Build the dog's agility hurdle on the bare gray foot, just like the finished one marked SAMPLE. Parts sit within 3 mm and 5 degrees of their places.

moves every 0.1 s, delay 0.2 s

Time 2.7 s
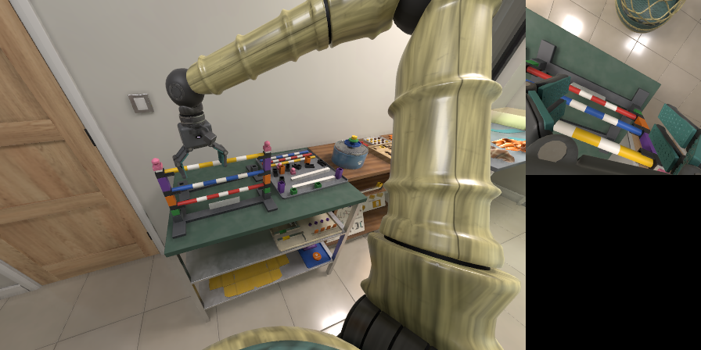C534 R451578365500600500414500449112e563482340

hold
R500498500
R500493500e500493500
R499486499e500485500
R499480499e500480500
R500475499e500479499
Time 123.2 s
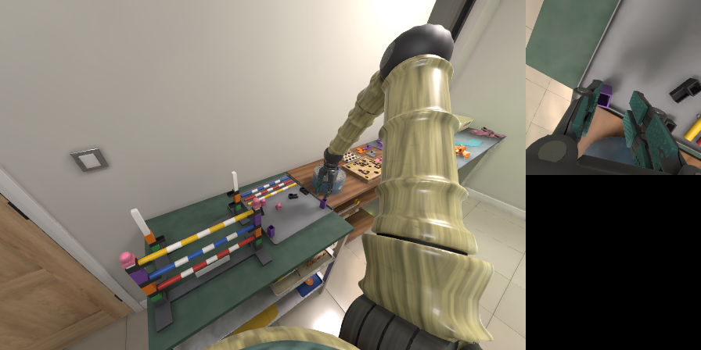C534 R581660430498600498428500570041e578506358

hold
hold
hold
R499507499
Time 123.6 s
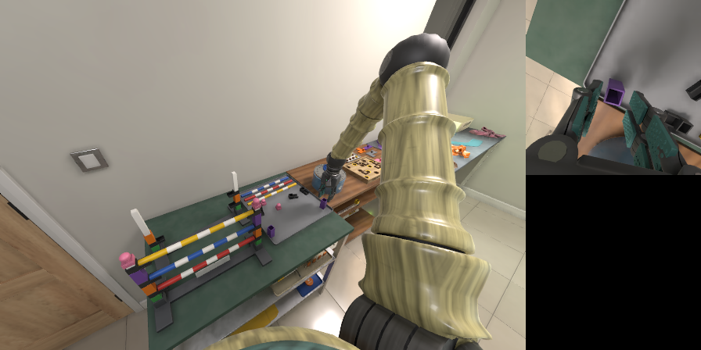C534 R585664430500600500428500570041e579508360

R499516499501501500500
R499522499
R499523500
R500519500
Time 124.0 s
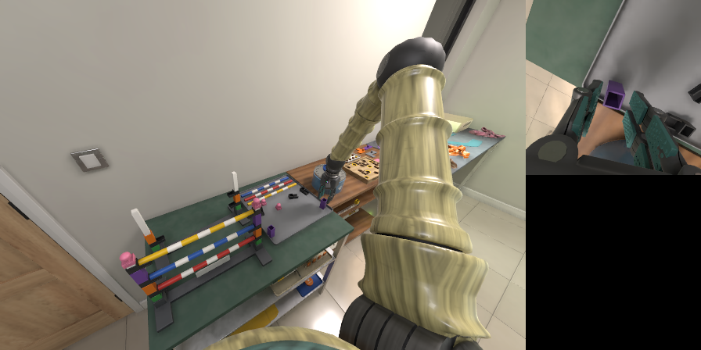C534 R585668430500600500429500570041e579511362

R500513499
R499506499
hold
hold
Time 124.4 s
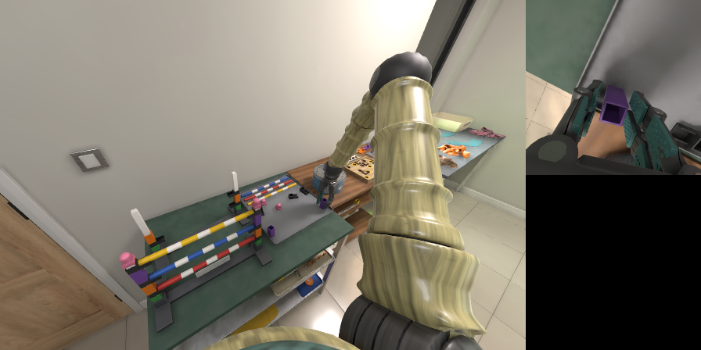C534 R584676430500600500429500570041e579516365

R500499499500500500480
hold
hold
hold
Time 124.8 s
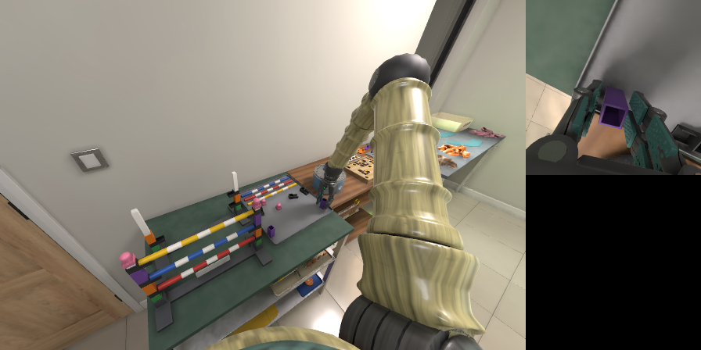C534 R584677430500600501429499570040e579517366

hold
R499499500500500499492
hold
hold
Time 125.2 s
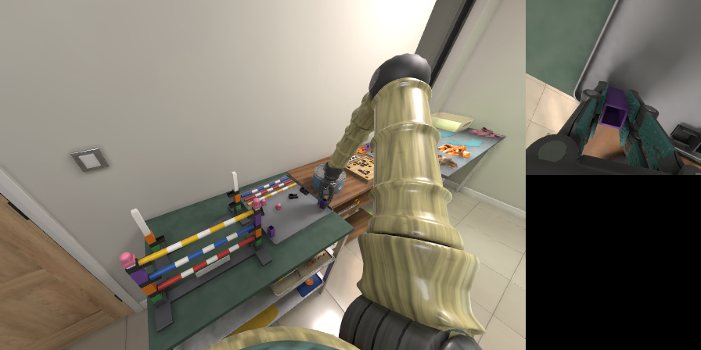C534 R584677430500600500429500570026e579517366

R500499499
hold
hold
R499489499
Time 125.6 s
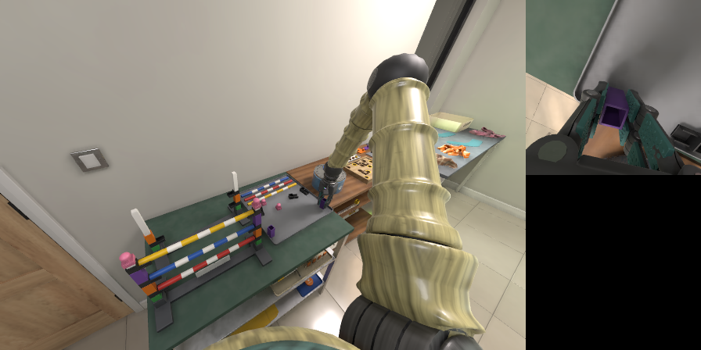C534 R584677430501600500429500570026e578517366

R498478499
R489468498500497500500
R479465497500493500500
R467465497500489500500e488475485
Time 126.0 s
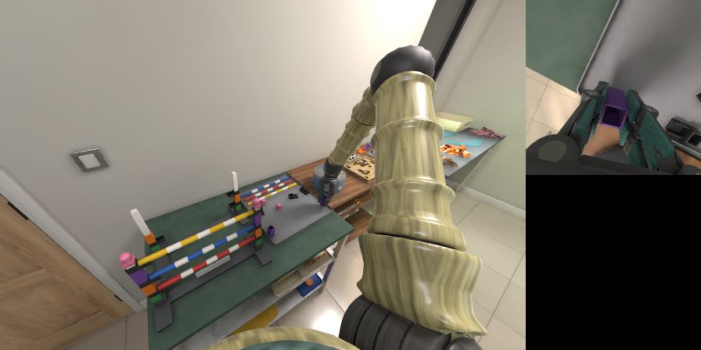C534 R584671430500600501429500570026e577513364

R457469495499485500500e485476486
R452472494499483500500e481479488
R451474495500483500500e481481489
R452474495500484500500
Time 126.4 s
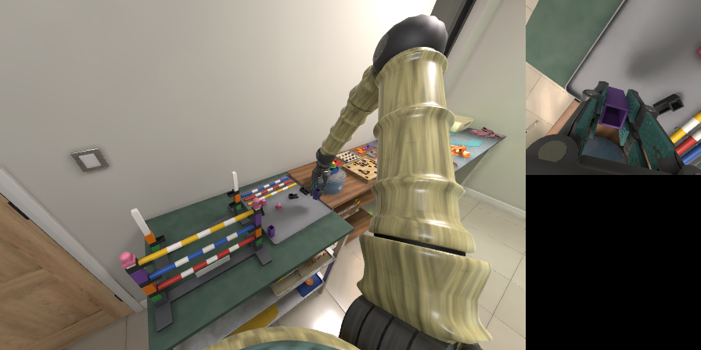C534 R568656428500600501417500555026e572502357

R452473494499484500500
R452473495500483501500
R452472495500483501500
R453472495500484500500
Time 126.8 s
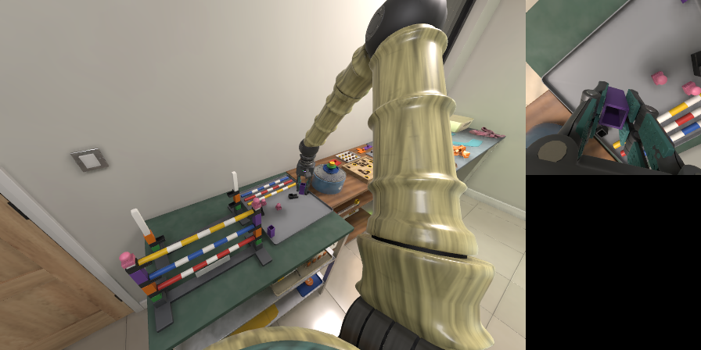C534 R547645426501600501405501532026e562494352

R453471495500484500500e489487489
R453471495500484501500
R455471495499484501500
R455471495499484500500
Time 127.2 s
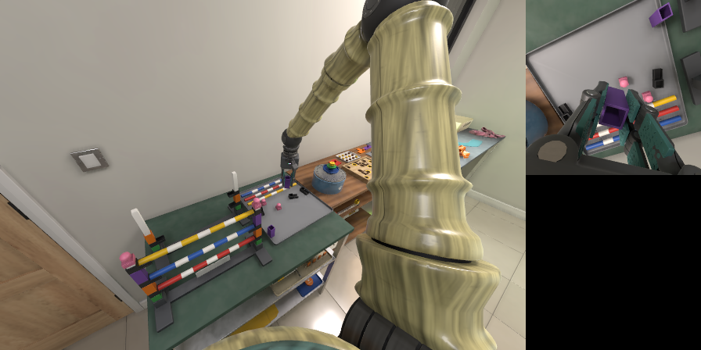C534 R526632424501600501400500508026e556487347

R452471496500484500500
R452472494500485500500
R453472494500484501500
R453472494500484501500e493496496
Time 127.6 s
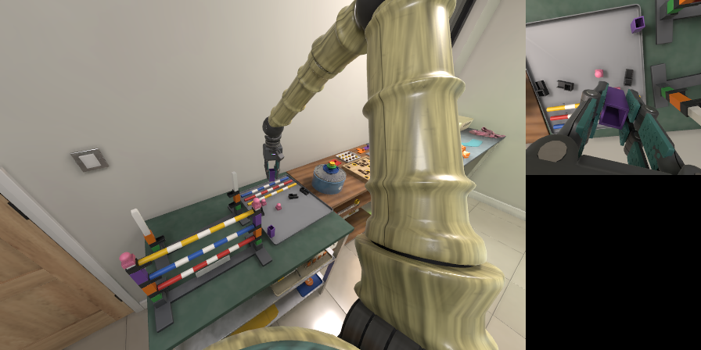C534 R506620422500600501401501483026e550483342

R453473494500484501500
R453475494500484500500
R452476494500485500500
R455481493500486500500
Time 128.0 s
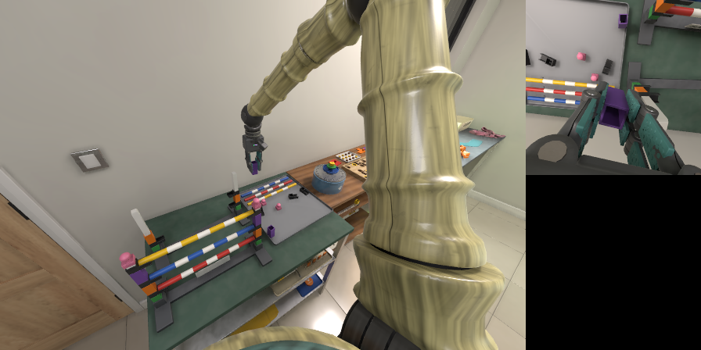C534 R487609419500600501407500462026e545480340

R461487494500488501500
R473497497500491501500
R484505498499495501500
R493506499
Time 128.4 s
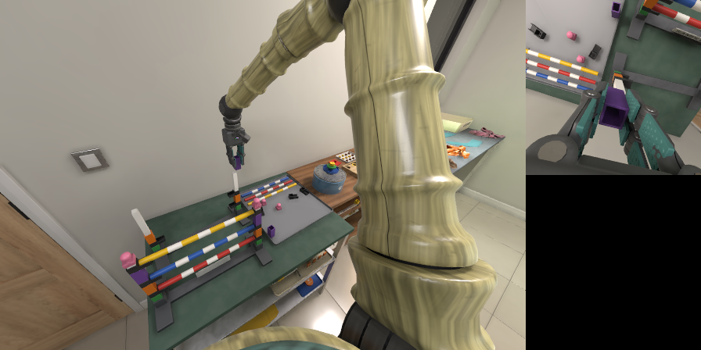C534 R467601416500600501418501442026e537480340

R499502500500499500500
hold
R500499499
R499501500
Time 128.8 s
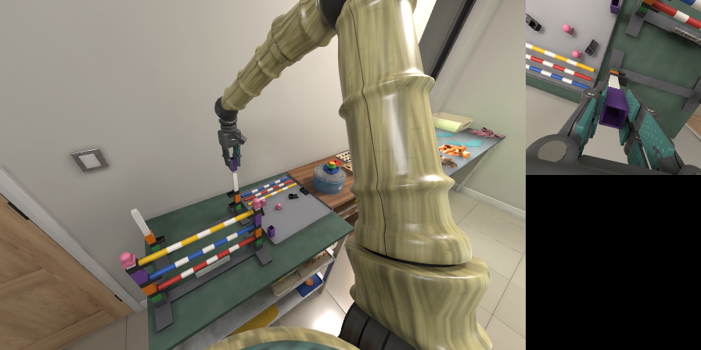C534 R464603416500600500420500439026e535482341

R499506500
R500510500
R500510500e499506506
R500509500
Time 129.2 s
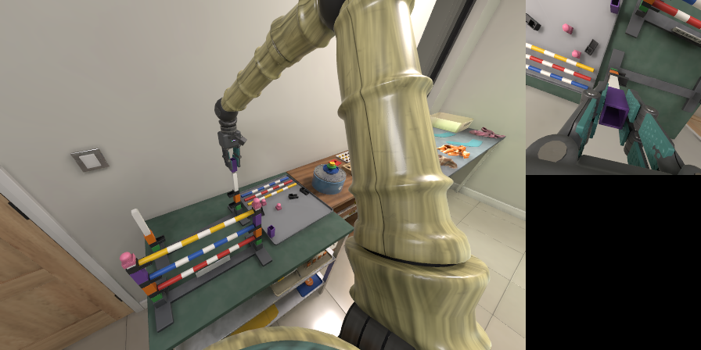C534 R464604416500600500421500439026e535482342

R500508500
R500505500
R499503499
hold
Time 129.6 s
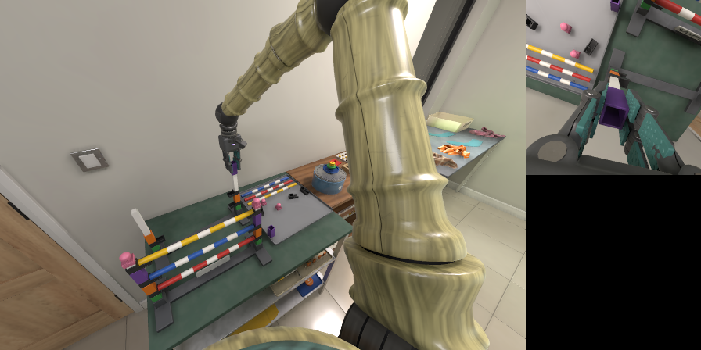C534 R464608416500600500421500439026e534484343

hold
R500499500
R500501500
R500509500
R500520499
R500530500
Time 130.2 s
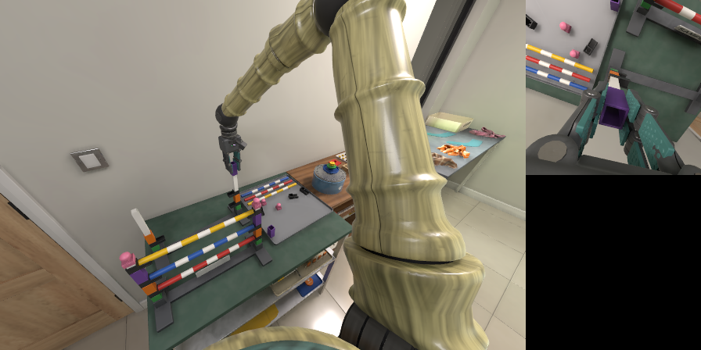C534 R464608416500600500421500439026e534484344

R500537500
R500536499
R499531499500501500500
R499522500e495511511
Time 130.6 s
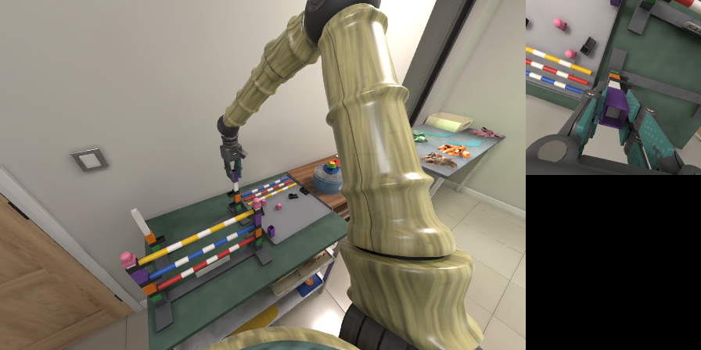C534 R464621416500600500421500439026e530489348

R500514500500500500500
R501506500
R500502499
hold
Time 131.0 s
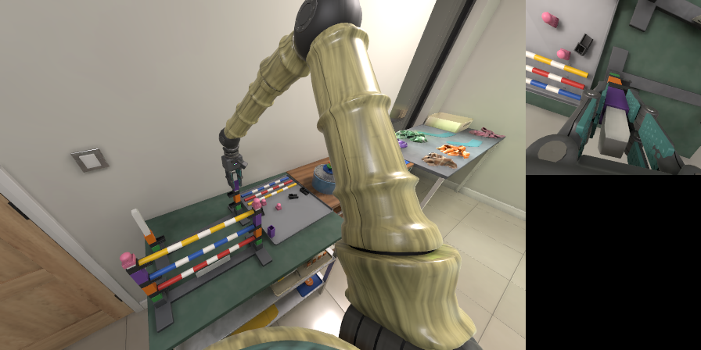C534 R464632416500600500420500440026e528494353

hold
R500499500500500500512
hold
hold
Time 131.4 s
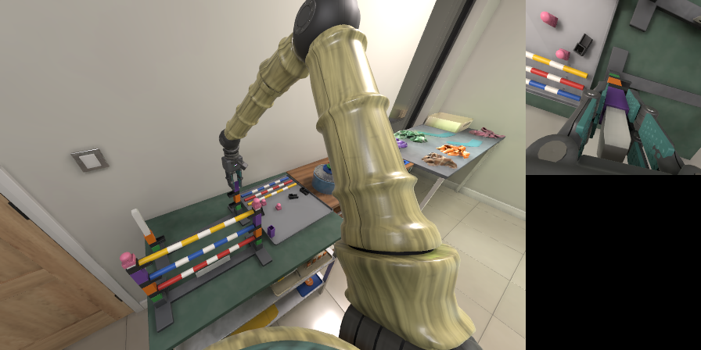C534 R464633416500600500420500440026e527494353

hold
R500498499
R500490499
R500480500
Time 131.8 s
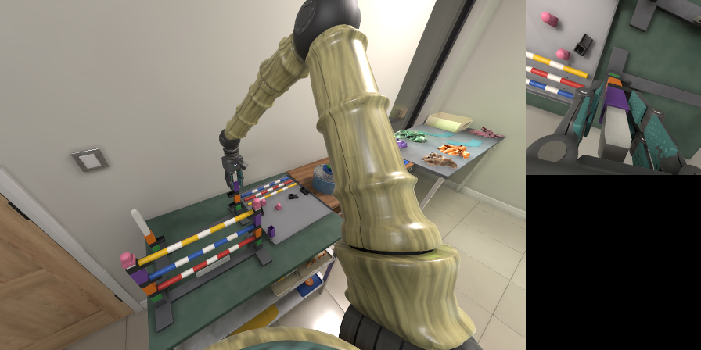C534 R464632416500600500420500440038e527494353

R499467500
R500458500
R504453501
R510455504
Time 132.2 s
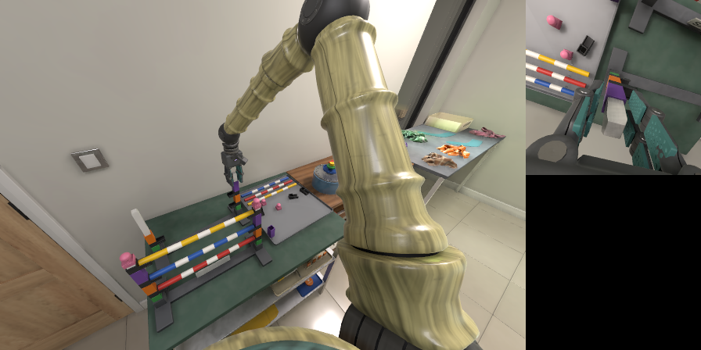C534 R464624416500600500420500440038e530490349

R525472512e526494495
R540492520500500500503e532503504
R547508523e530508509
R547515523e527510511
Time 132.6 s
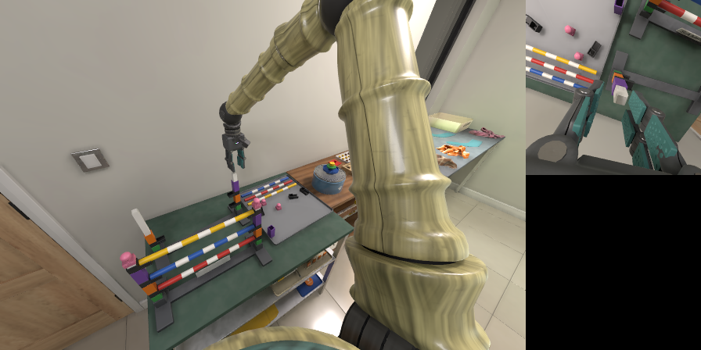C534 R467607418500600500420500440038e538484344

R542519521e523513513
R540523520e521515514
R539528519e519517515
R538530520e518519515
